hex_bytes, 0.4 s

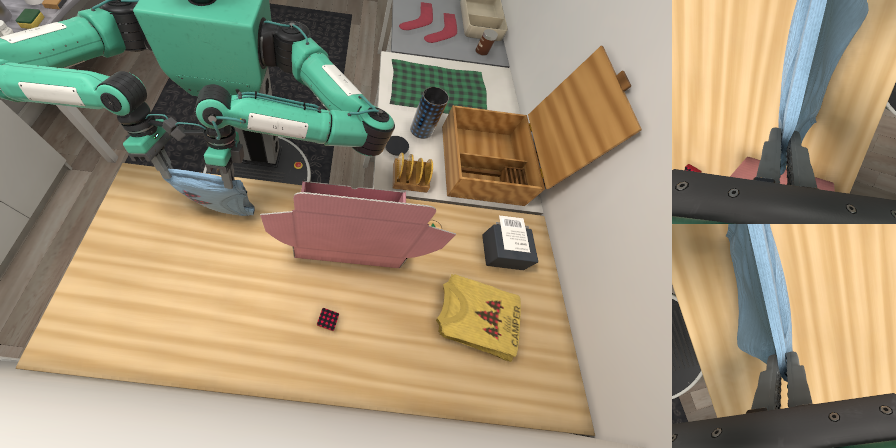R -393 698 496, 14 95 -27, -14 -26 -96, 7. L -231 699 473, -3 97 -26, 11 26 96, 7. Base. Camera 888, 6 89 46, 100 -7 0

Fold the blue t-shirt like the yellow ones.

89988663D70D81C80CED97B57726258E78077FFEE1800800800
